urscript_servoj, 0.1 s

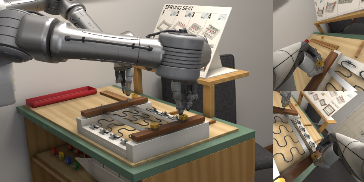R joints 61 61 -64 97 -113 49 -155, 648 -186 135, 0 0 -100, 88 47 0, 33, tips 15 27 133, 25 75 135, 7 76 135, -11 43 71. L joints 92 36 -106 105 71 -92 155, 649 136 132, 2 3 -100, -43 -90 -3, 20, tips 15 -32 134, 26 -67 135, 7 -68 135, -11 -47 60. Torso joints 751. Base. Camera -288 -1266 592, 55 79 -26, 81 -58 -5
servoj([1.0677, 1.0683, -1.1238, 1.6869, -1.9788, 0.8625, -2.7067]) # right
rq_move(175) # right
set_thumb([0.015, 0.027, 0.133]) # right
set_index([0.025, 0.075, 0.135]) # right
set_middle([0.007, 0.076, 0.135]) # right
set_ring([-0.011, 0.043, 0.071]) # right
servoj([1.6111, 0.6322, -1.8499, 1.8371, 1.2361, -1.6097, 2.7087]) # left
rq_move(207) # left
set_thumb([0.015, -0.032, 0.134]) # left
set_index([0.026, -0.067, 0.135]) # left
set_middle([0.007, -0.068, 0.135]) # left
set_ring([-0.011, -0.047, 0.060]) # left
set_torso([0.751])
set_base([0.000, 0.000, 0.0000])

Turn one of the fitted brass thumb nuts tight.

servoj([1.0664, 1.0690, -1.1232, 1.6866, -1.9792, 0.8605, -2.7060]) # right
rq_move(169) # right
set_thumb([0.014, 0.025, 0.134]) # right
set_index([0.025, 0.076, 0.135]) # right
set_middle([0.007, 0.077, 0.135]) # right
servoj([1.6041, 0.6253, -1.8539, 1.8308, 1.2308, -1.6110, 2.7140]) # left
rq_move(243) # left
set_thumb([0.015, -0.045, 0.131]) # left
set_index([0.025, -0.061, 0.133]) # left
set_middle([0.007, -0.062, 0.133]) # left
set_base([0.000, 0.000, -0.0006])
